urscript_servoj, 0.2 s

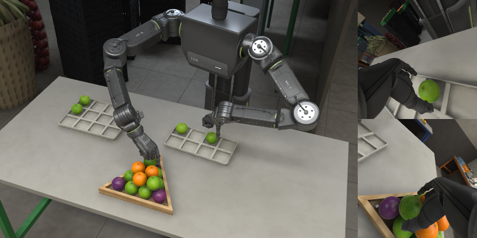R joints 84 21 -108 73 122 -43 -54, 543 6 102, 0 0 -100, 2 100 0, 46, tips 13 0 104, 13 79 106, 5 37 57, -8 34 50, -18 34 44. L joints 45 60 -82 135 82 -59 -55, 236 111 74, 0 -1 -100, 51 86 0, 47, tips 13 1 105, 12 -80 105, 5 -37 62, -8 -33 55, -18 -33 50. Torso joints 781. Base. Camera 1379 689 1191, -64 -42 -64, -56 83 1
servoj([1.4656, 0.3597, -1.8780, 1.2719, 2.1260, -0.7421, -0.9511]) # right
rq_move(110) # right
set_thumb([0.013, 0.000, 0.104]) # right
set_index([0.013, 0.079, 0.106]) # right
set_middle([0.005, 0.037, 0.057]) # right
set_ring([-0.008, 0.034, 0.050]) # right
set_little([-0.018, 0.034, 0.044]) # right
servoj([0.7834, 1.0480, -1.4236, 2.3640, 1.4259, -1.0361, -0.9534]) # left
rq_move(105) # left
set_thumb([0.013, 0.001, 0.105]) # left
set_index([0.012, -0.080, 0.105]) # left
set_middle([0.005, -0.037, 0.062]) # left
set_ring([-0.008, -0.033, 0.055]) # left
set_little([-0.018, -0.033, 0.050]) # left
set_torso([0.781])
set_base([0.000, 0.000, 0.0000])

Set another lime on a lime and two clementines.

servoj([1.5499, 0.4703, -1.9046, 1.4018, 2.1426, -0.7479, -0.9164]) # right
rq_move(105) # right
set_thumb([0.013, -0.002, 0.104]) # right
set_index([0.013, 0.081, 0.106]) # right
set_middle([0.005, 0.037, 0.062]) # right
set_ring([-0.008, 0.034, 0.052]) # right
set_little([-0.017, 0.033, 0.048]) # right
servoj([0.7827, 1.0469, -1.4244, 2.3639, 1.4234, -1.0359, -0.9519]) # left
set_thumb([0.012, 0.002, 0.105]) # left
